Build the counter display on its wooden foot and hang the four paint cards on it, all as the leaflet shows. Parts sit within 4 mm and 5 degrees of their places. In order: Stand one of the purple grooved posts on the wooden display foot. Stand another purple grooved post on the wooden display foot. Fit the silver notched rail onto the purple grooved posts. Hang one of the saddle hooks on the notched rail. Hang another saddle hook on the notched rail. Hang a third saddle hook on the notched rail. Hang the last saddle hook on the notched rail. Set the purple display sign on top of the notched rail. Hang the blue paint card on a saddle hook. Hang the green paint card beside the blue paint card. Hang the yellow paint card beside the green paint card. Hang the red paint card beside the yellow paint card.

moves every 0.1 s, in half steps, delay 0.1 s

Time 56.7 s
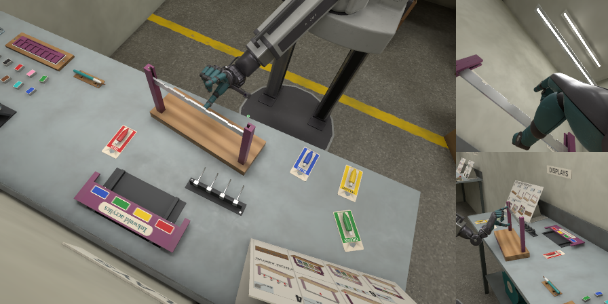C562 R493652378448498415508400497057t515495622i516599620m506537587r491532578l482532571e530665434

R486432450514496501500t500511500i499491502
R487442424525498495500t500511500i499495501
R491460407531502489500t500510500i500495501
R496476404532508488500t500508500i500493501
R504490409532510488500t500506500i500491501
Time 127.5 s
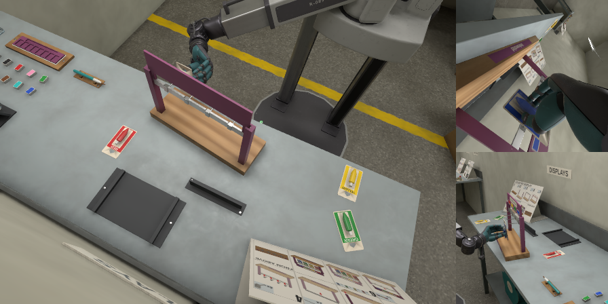C562 R476670404446491416584505446021t516528622i521565623m504563623r487561620l473561608e503660462

R501500497500502500500
hold
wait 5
R501500497
hold
hold
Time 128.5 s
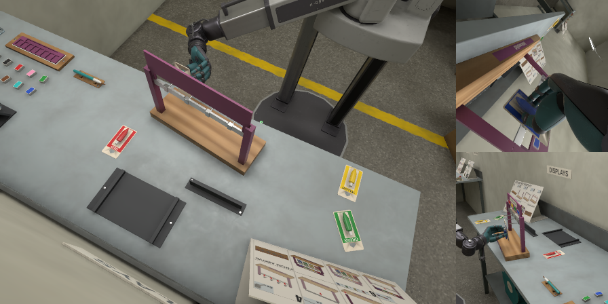C562 R475670404446490417583505445021t516528622i521565623m504563623r487561620l473561608e503661462

hold
R497502490505500504500
R492502484508498509500
R490500480506498510500
R489502481504500507500
R489502481
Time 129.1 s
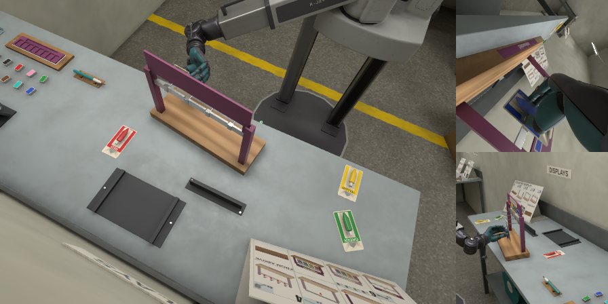C562 R474670401447491416584511446021t516528622i521565623m504563623r487561620l473561608e501659460

R490504483
R490506483
R490508483
R489508481
R489506481
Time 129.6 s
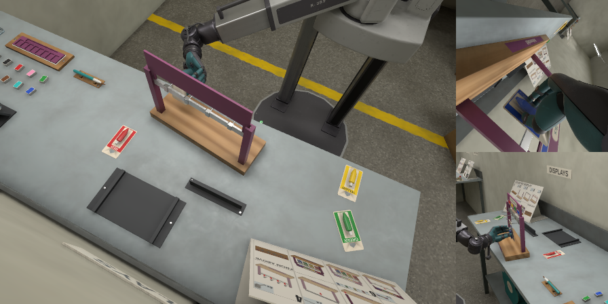C562 R471672397447491416583512446021t516528622i521565623m504563623r487561620l473561608e498661456

R490506483
R492508486
R495506491
hold
hold
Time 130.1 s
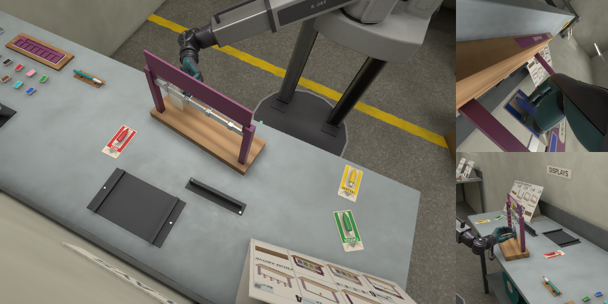C562 R469673393447491416583512446021t516528622i521565623m504563623r487561620l473561608e496662453

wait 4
Rt499509498i499495499m500496499r501498499
Rt500501500i500501500m500501500r500501500
Rt500499500l500501500
Rm500501500
Ri500501500m500501500r500501500l500502500
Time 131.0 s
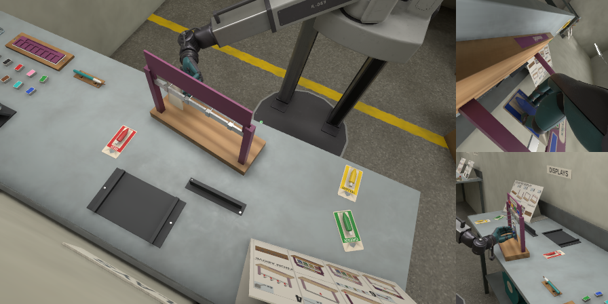C562 R469673393447491416583512446024t516526622i521567623m504565624r487563620l473561608e496662453

Rt500499500r500502500l500502500
Rt500496500i500505500m500505500r500505500l500506500
Rt499492500i500507500m500509500r500511499l500512500
Rt499495500r500508499l500511500
Rt499498500m500504499r500506500
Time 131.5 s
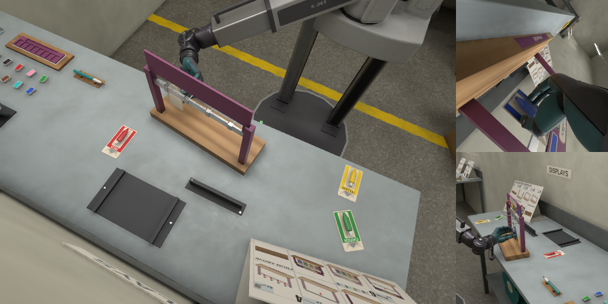C562 R469673393447491416583512446038t515520622i521573623m504573624r487572619l473573608e496662453

Rl500504500
hold
Rt500501500l500501500
hold
R506500506
R516500523
R535502528506498499500
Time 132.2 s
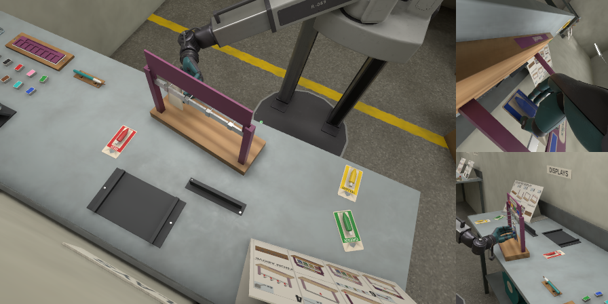C562 R470673395447491416583512446038t515521622i521574623m504574623r487575620l472576607e498662455

R558504515513494495500
R573504489521492492500
R581504463529490490500
R583506448532488488500
R583508441532488488500
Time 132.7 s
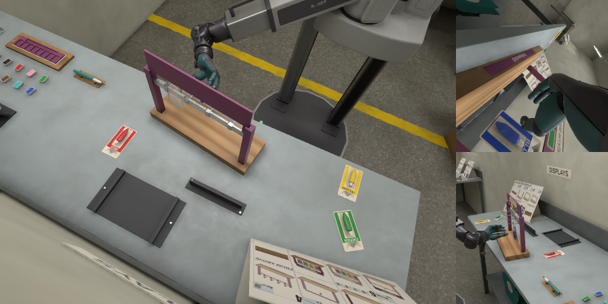C562 R486675394451506413587515452038t515521622i521574623m504574623r487575620l472576607e510655454

R582508439533488489500
R582506439533488489500
R582506439533488489500
R581506437532488490500
R580506436530488491500
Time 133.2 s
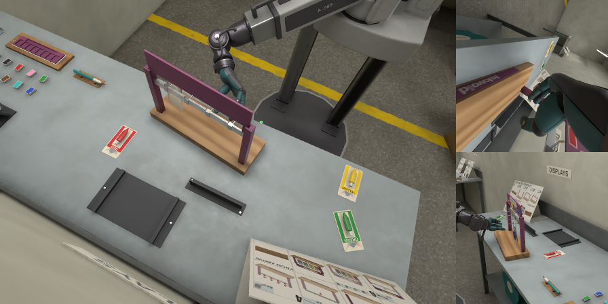C562 R509678378462538416592519467038t515521622i521574623m504574623r487575620l472576607e525643436

R580506436528490493500
R579506434527490491500
R577506433524488490500
R577506433524488490500
R577506431524488490500
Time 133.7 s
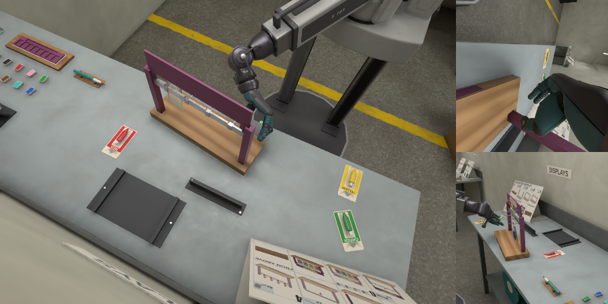C562 R533681359475563427597518483038t515521622i521574623m504574623r487575620l472576607e540635409

R576506432524490490500
R576506432523490491500
R577506431523490491500
R577508431525490492500
R576510432526490494500
